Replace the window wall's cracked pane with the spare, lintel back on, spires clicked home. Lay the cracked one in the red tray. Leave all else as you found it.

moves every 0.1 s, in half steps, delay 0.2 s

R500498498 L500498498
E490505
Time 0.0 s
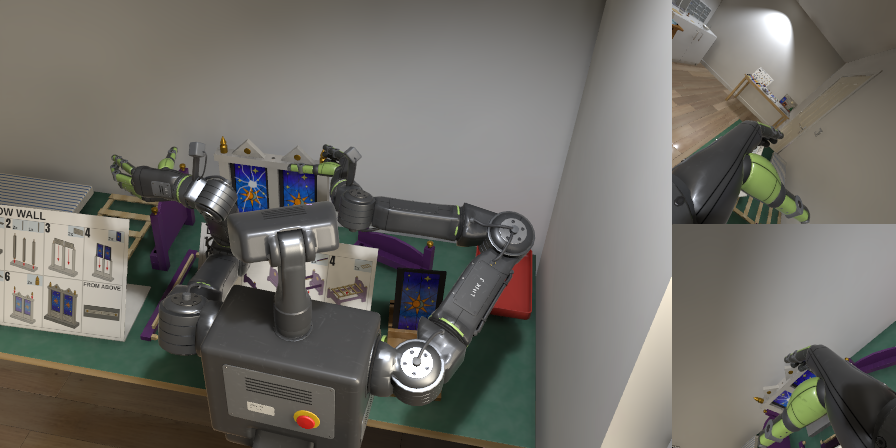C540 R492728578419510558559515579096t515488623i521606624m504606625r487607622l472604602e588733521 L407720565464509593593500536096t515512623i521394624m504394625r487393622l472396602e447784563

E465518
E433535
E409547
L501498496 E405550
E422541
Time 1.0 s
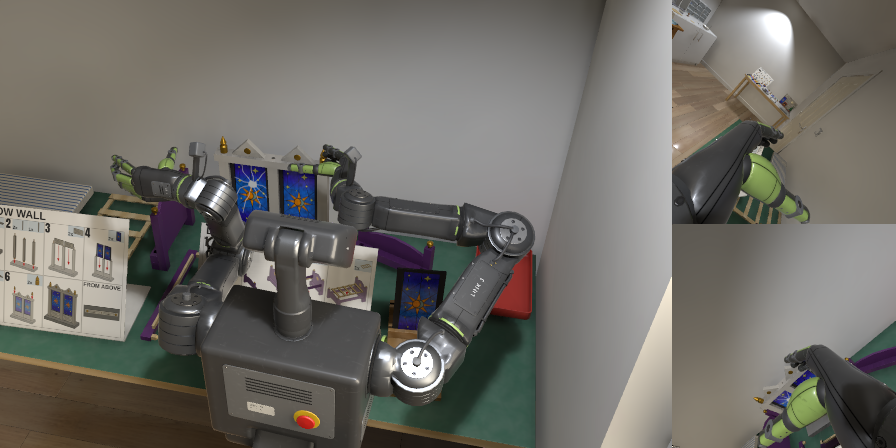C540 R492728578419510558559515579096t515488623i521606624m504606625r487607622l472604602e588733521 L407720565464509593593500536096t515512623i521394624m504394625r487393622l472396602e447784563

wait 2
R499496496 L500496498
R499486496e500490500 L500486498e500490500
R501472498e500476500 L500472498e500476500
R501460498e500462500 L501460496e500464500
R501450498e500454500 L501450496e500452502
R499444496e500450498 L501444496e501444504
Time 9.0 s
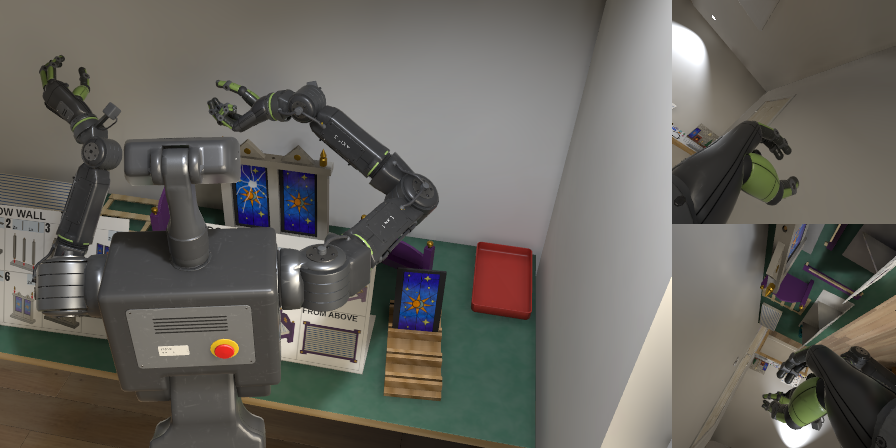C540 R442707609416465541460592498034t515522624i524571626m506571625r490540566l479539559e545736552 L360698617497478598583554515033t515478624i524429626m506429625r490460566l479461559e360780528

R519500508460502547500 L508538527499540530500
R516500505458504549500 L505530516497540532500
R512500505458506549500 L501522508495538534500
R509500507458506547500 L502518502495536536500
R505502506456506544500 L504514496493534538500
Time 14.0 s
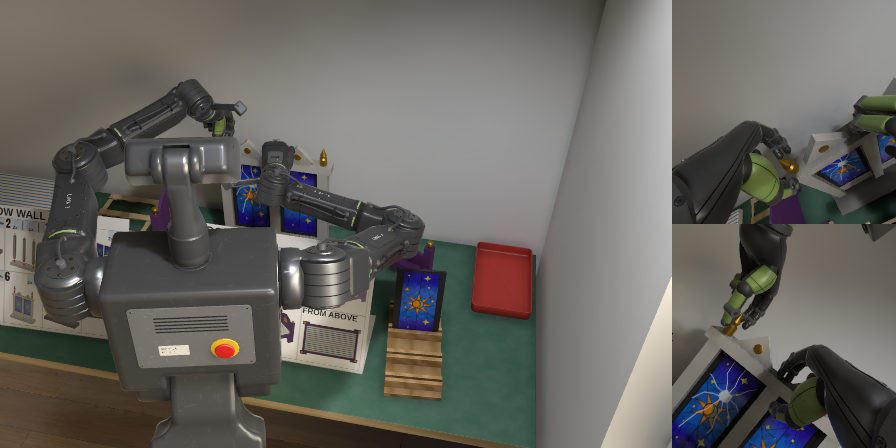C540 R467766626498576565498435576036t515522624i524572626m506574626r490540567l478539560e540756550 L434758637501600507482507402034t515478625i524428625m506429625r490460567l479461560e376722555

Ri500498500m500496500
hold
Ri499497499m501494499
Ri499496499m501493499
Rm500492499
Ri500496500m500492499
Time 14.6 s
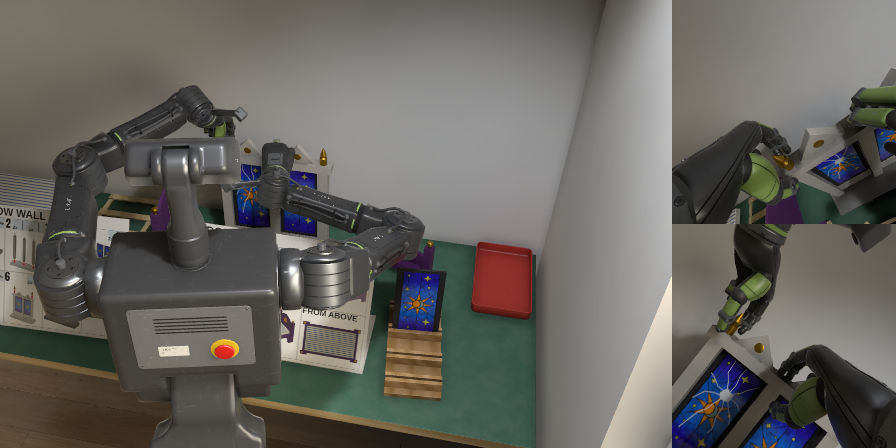C540 R467766626498575566498434575038t515522624i524574626m506576626r490540567l478539560e540757550 L434761637501600507482507402034t515478625i524428625m506429625r490460567l479461560e376724555

Rm500491499
L498498500
Rm500491499
L500498500
Ri499497499m499491498
Rm499491498
Rm499490498
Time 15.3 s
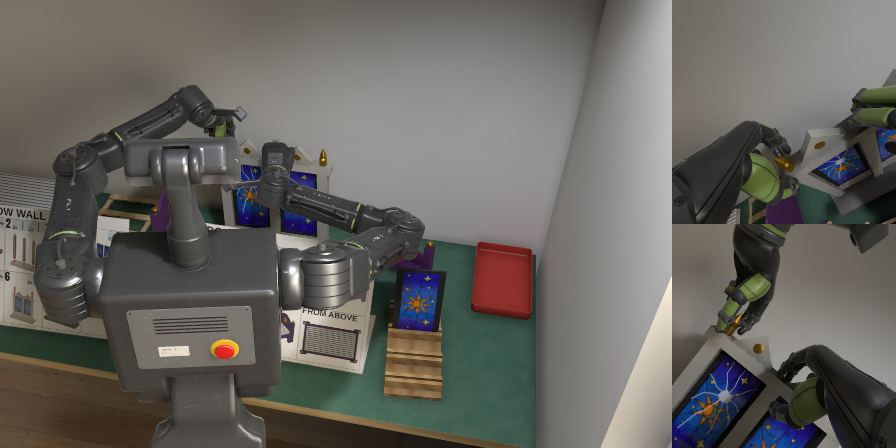C540 R467766626498575566498434575036t515522624i524572626m507574626r490540567l478539560e540757550 L434761637501600507482507402034t515478625i524428625m506429625r490460567l479461560e376724555

hold
L498500500t500487500i500511500m500512500
Ri500498500 L496502504500500498500
Rm500490498 L496504506t500488500i500512500m500512500
Ri501499500 Lt500495499i499502500m500502499r500500499l500500499
Lt501486495i499504498m500505497r500500497l500500498
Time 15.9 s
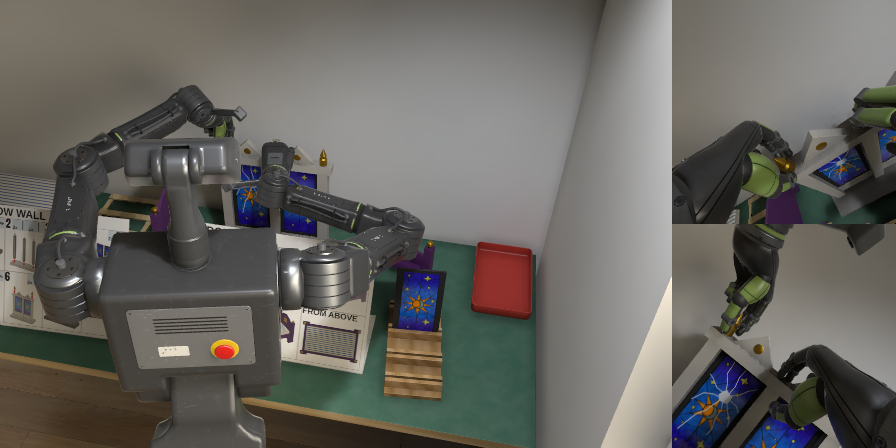C540 R467766626498575566498434575035t515522624i523571625m506573625r490540567l478539560e540757550 L434761638502600507482507402015t515468625i524438625m506438626r490460567l479461560e376724555

Lt503475489i498509496m500510494l501500497
Ri500499500m500489498 Lt503473487i498512495m499512493r500500497
Lt501479492i498511497m499512495r500500497l501499497
Lt500481492r500500497
Lt500481493r500500497l500500498
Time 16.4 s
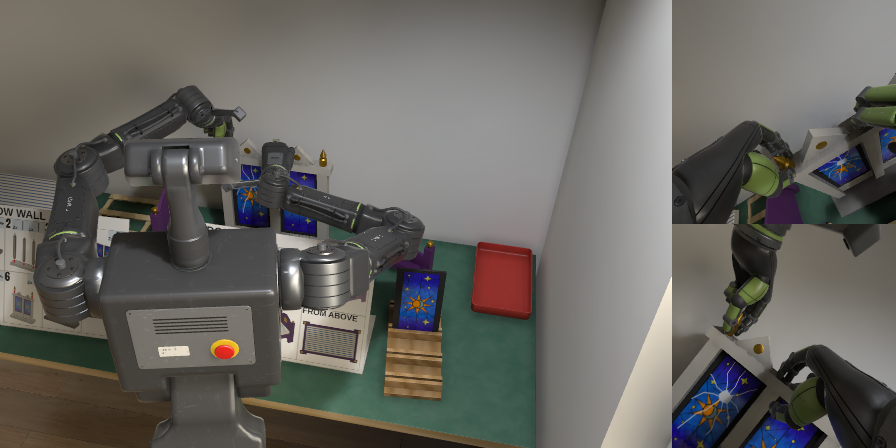C540 R467766626498575566498434575035t515522624i524571625m506573626r490540567l478539560e540757550 L434761638502600507482507402009t516464623i524440625m506439624r490460563l479461557e377725555

Rm500488497 Lr500500497l500500498
L498494500
Ri499499500 L498488500i499509496m501510495r500499497l500499498
Ri499500500 L500482498500502500500
R498514496m499488497 L500476498t501477491l500499498
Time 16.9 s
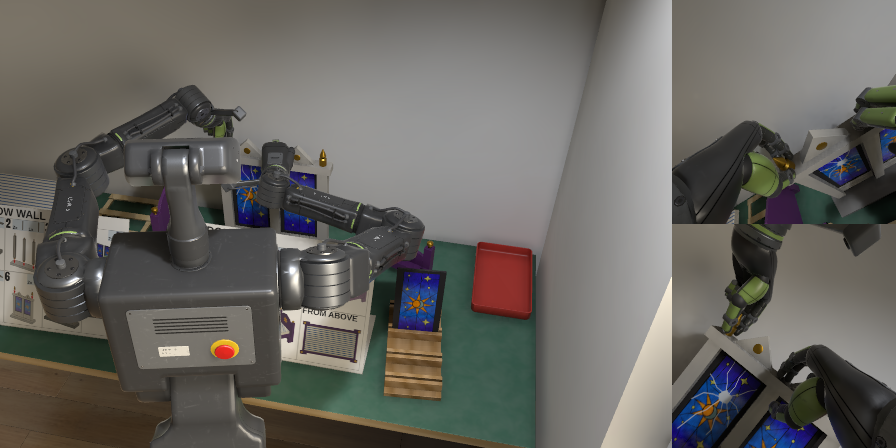C540 R467766626498575566498434575035t515522624i524571625m507573626r490540567l478539560e540757550 L434761638502600507482507402010t516465624i523441625m505440625r490460559l479460554e377725555

Rm499488497 L500474498t501479492i498507497m499510496r499499498l500499498
L500474498
Rm500488497 L500474498r499499499l500499499
Ri501500500 L498472498i499509497m500511495r500498499
Rm500487497 L498478498
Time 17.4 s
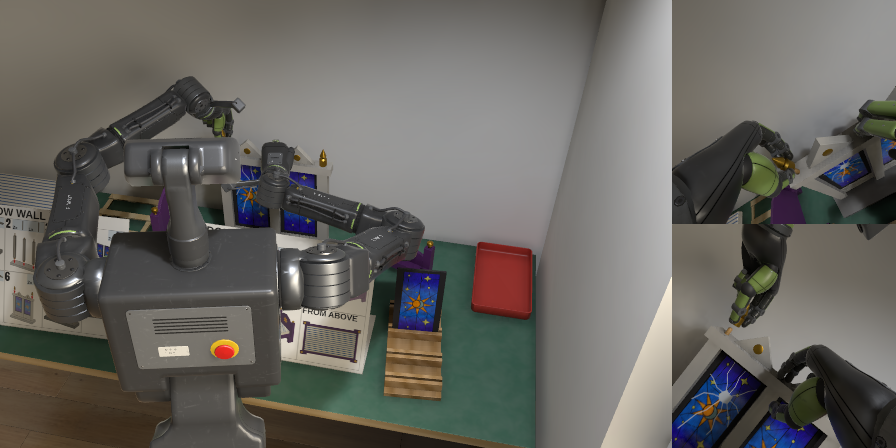C540 R467766626498575566498434575035t515522624i523571625m506573625r490540567l478539560e540757550 L434755638502600507481507402010t515465624i523440624m506439625r490459556l478458551e377722555

L498486498
hold
hold
hold
L488500471500504500500t501484494i498506498m499510496e466498493
Rm499488497 L479500442500508500500t501486495i498505498m499509496e431498482
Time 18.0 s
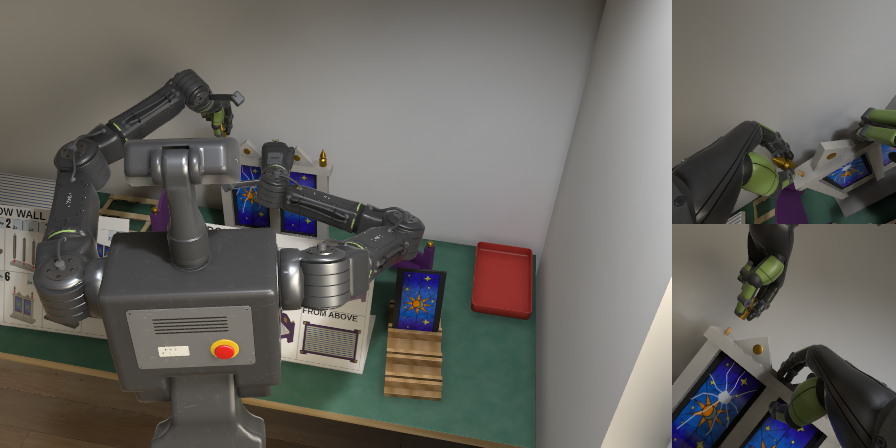C540 R467766626498575566498434575034t515522624i524571625m507572625r490540567l478539560e540757550 L434752638502600507481507402009t515465624i524441624m506439625r490457556l478458551e378720555

L465498419500512500500t501487496i498504499e412502474
L460498406498516500500i499505498e407506466
L458498400498514500500t501486495i499506498
R498512498 L461500398498512500500
R499490494 L461500396
